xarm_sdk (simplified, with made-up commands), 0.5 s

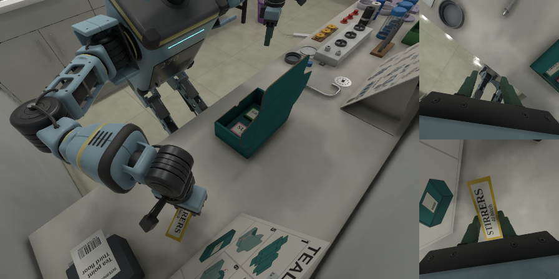R 596 -383 68, 0 -1 -100, -92 -40 0, 39. L 360 267 172, 0 1 -100, 43 -90 -1, 51. Base. Camera 773 -435 595, -45 38 -81, 70 71 -5
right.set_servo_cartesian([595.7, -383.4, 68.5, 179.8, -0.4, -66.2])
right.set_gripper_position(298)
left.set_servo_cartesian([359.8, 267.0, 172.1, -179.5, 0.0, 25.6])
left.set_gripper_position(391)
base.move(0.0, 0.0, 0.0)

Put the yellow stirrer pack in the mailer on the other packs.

right.set_servo_cartesian([590.1, -375.6, 112.1, 179.6, -0.3, -68.8])
right.set_gripper_position(218)
left.set_servo_cartesian([359.7, 266.9, 171.9, -179.5, 0.0, 25.6])
base.move(0.0, -0.1, 0.0)
